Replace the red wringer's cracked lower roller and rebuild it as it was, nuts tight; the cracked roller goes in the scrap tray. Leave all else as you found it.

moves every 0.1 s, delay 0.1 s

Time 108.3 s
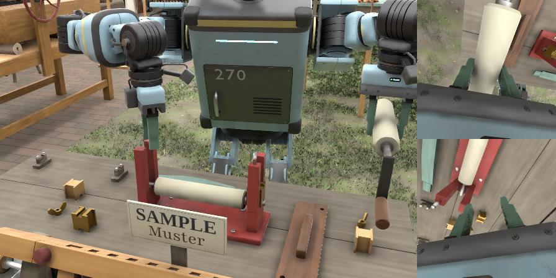C523 R462591456501600498529498404049e416543516 L581581439499600500405499532043e638530492

R438515502500521500500e474507524
R439519502500521500500e477509523
R446530502500522500500e483512517
R456542501500522500500
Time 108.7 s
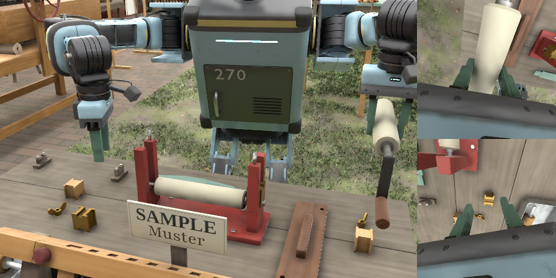C523 R435599457501600499498499400049e404546527 L581581439499600500405499532043e638530492

R472551501500519501500
R485556501500515501500
R495547501500511500500
R499534501500507500500
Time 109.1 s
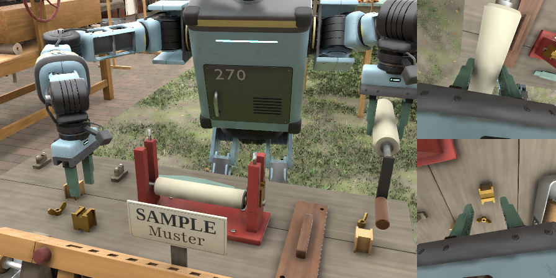C523 R425622457500600499471499404049e400555530 L581581439499600501405499532043e638530492

R500517500
hold
R501500500
hold
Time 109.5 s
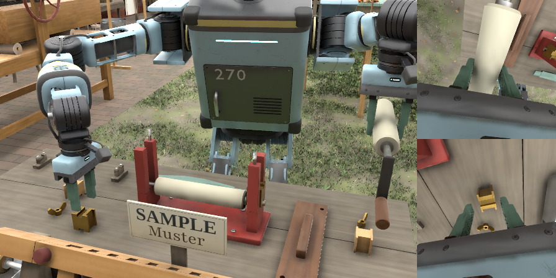C523 R425628457500600499467499406049e401560530 L581581439499600500405499532043e638530492

R500502500
R500511500
R500521500e503506497
R500522500
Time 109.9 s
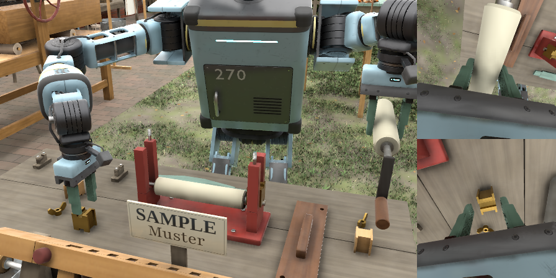C523 R425632457500600499467499406049e401561529 L581581439499600500405499532043e638530492

R500516500500500500460
R500509501500500500460
R500503501500500500460
R500500500500500500467
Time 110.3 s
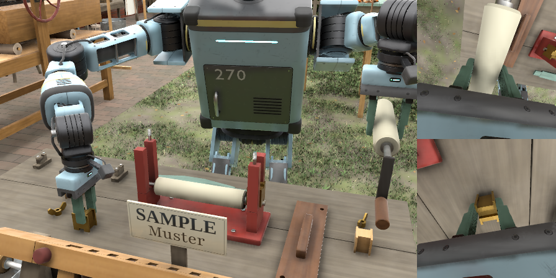C523 R425638457500600499467499406033e403563528 L581581439499600501405499532043e638530492

hold
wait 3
R499486500499505500500
R499470500499511500500
R500452500500518500500
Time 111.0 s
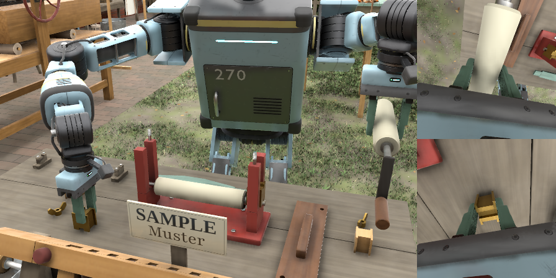C523 R425636457500600499464499407033e402563529 L581581439499600501405499532043e638530492

R502443501501524500500e496474503
R508439503500528500500e497472502
R514441507500531500500e498474503
R523448511500535500500e499478503
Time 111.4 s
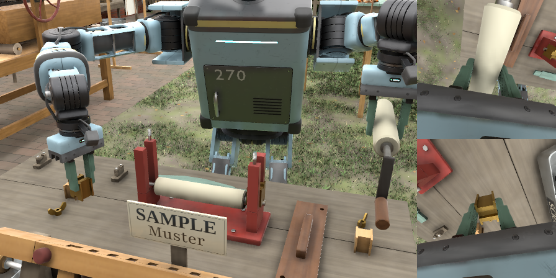C523 R426614457500600499435499424033e400553530 L581581439499600501405499532043e638530492

R532455516500539500500e501480501
R540464520500540500500e502483500
R545469521500540500500e505482497
R547476523500539499500
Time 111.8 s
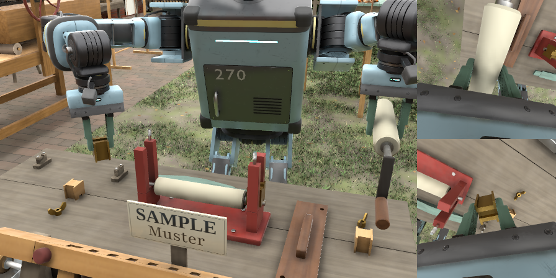C523 R439594463499600499405499470033e400544531 L581581439499600500405499532043e638530492

R547478522500538500500
R535494517501531500500
R518511509500521499500
R506514503500511499500
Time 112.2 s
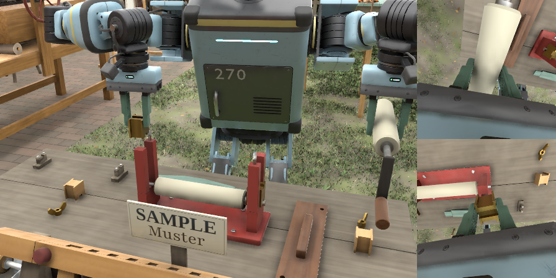C523 R457587472499600499403499523033e404539528 L581581439499600501405499532043e638530492

hold
hold
hold
R499500501
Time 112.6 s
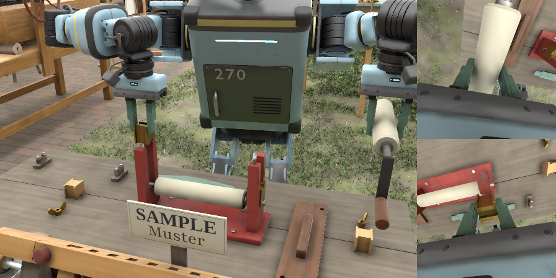C523 R459590473500600499405500533033e404541527 L581581439499600501405499532043e638530492

R498503500
R499506500
R500508500
R500511501e499501501
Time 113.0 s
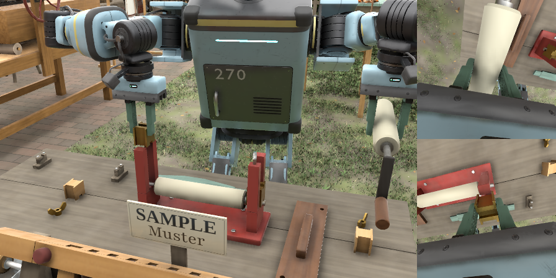C523 R459592473500600499405500532033e404542527 L581581439499600501405499532043e638530492

R500516501
R500523501
R500530501
R500531500
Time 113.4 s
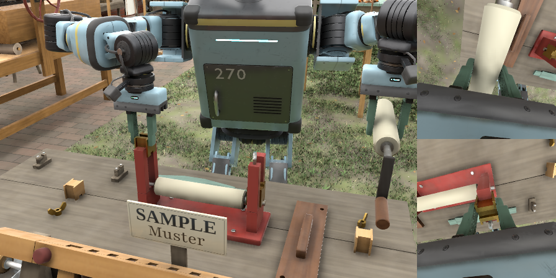C523 R459600473500600499405500532033e403544527 L581581439499600500405499532043e638529492

R500531501
R500528501
R500523501
R500516501e500505499
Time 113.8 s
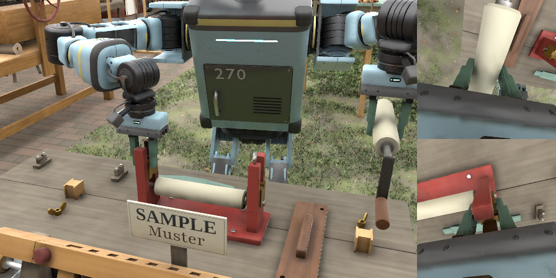C523 R459614473500600499405500532033e403551527 L581581439499600501405499532043e638529492

R500510501e501502498
R500504501e500502500
hold
hold
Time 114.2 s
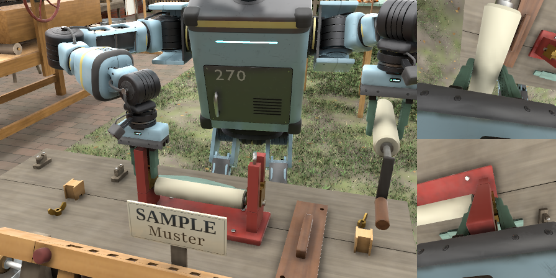C523 R459619473500600499405500532033e403553526 L581581439499600500405499532043e638530492

hold
R500501500500500500516 L492486503500504500500
R500498500 L481477506500509500500
R499486501 L462479511500517500500
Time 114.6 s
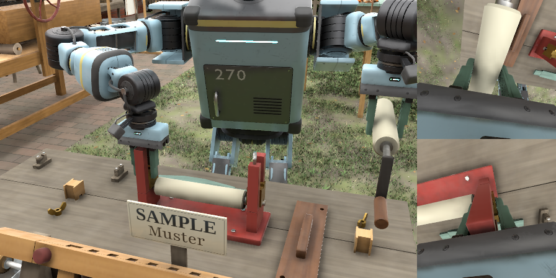C523 R459619473500600499405500532040e403553526 L580580439499600501406499534043e637529492

R499471501 L446489516500524500500
R498455500e499478503 L439494519500528500500
R494447502e497474506 L439495518500528500500
R479455509e488479518 L439494518499528500500
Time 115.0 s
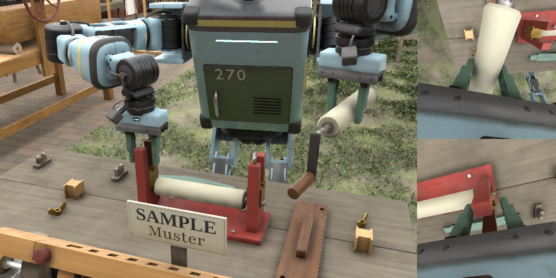C523 R458608473500600499405500532049e403548527 L559575445500600501423499563043e625525486

R462474516 L439495519500528500500
R452496519 L438492519500528501500
R449519521 L439495518500528500500e450495493
R449529521 L439495517499528500500e447496496
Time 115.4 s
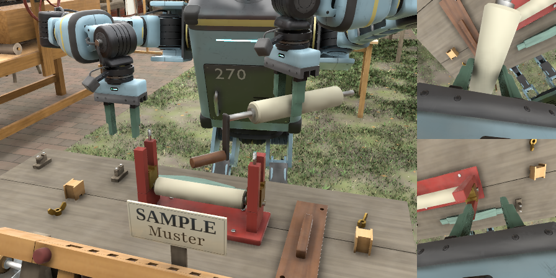C523 R444595478500600499405500532049e395544539 L532573454499600501457499590043e605524480

R450530521 L439494518499528500500e446499499
R450529521 L439495519499528500500e445500503
R451531520 L440499518499529500500e442503506
R457536518 L444513516500527500500e448512507
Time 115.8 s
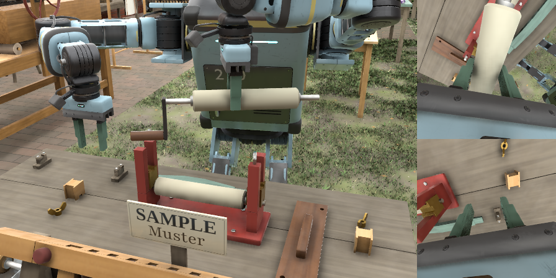C523 R422608487500600499405500532049e387550557 L505572462500600500499500600043e581523479

R467541514 L453529513500523500500e455518506
R481537508 L470545508500514500500e473525501
R493528503 L486551503e488525497
R499516501 L497546500
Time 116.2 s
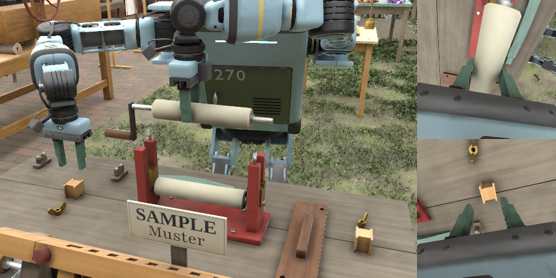C523 R407625493500600499405500532049e384555566 L484584468500600501533499594043e562531481

L501533499
R500499500 L501514499
L502504500
hold
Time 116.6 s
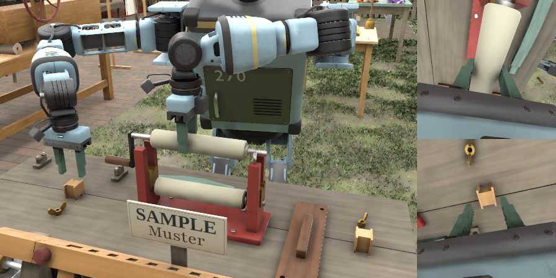C523 R407629493500600499405500532049e384557566 L483600468499600501533499594043e561538480

L501497500499500500500
hold
hold
hold
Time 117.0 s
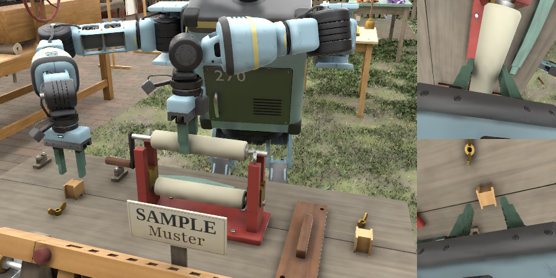C523 R407629493500600499405500532049e384557566 L484600468499600500533500594043e561538480

hold
hold
L501498500
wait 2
L500497500
hold
L500498500
L499500500
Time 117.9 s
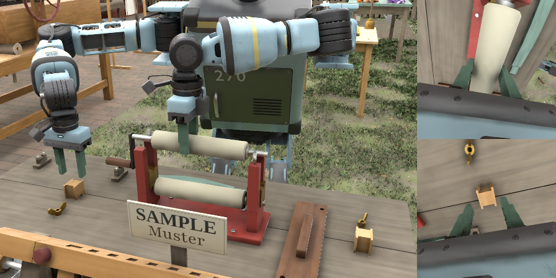C523 R407629493500600499405500532049e384557566 L484600468499600500533500594043e561538480

L499506499500499499500
L500514499
L501521500
L501526500
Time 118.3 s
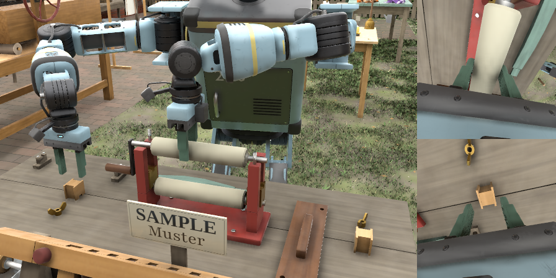C523 R407629493500600499405500532049e384557566 L483605468500600500532500595043e560540480

L500526500
L500523500
L500516501
L501510501
